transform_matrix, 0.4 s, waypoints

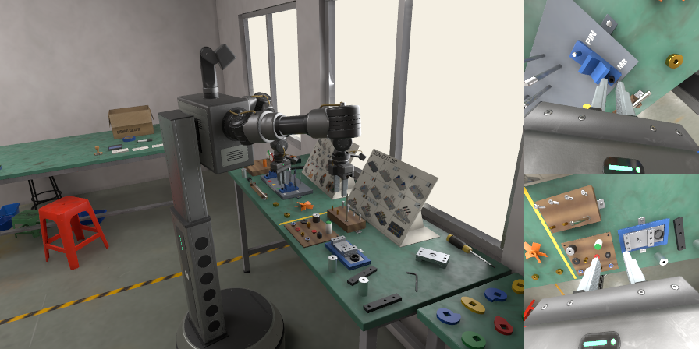R 364 -433 217, 0 0 -100, -17 -98 0, 41. L 420 77 75, 2 -1 -100, -96 -26 -2, 17. Base. Camera -528 -1410 810, 46 81 -36, 86 -51 -7
right matrix: 0.985 -0.174 -0.002 0.364 -0.174 -0.985 0.001 -0.433 -0.002 -0.001 -1.000 0.217; gripper: 0.041
left matrix: 0.262 -0.965 0.020 0.420 -0.965 -0.262 -0.007 0.077 0.012 -0.017 -1.000 0.075; gripper: 0.017
base: 0.000 0.000 0.000

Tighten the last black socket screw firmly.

right matrix: 0.985 -0.174 -0.002 0.364 -0.174 -0.985 0.000 -0.432 -0.002 0.000 -1.000 0.217
left matrix: 0.945 -0.325 0.023 0.420 -0.325 -0.946 -0.008 0.078 0.025 0.001 -1.000 0.075
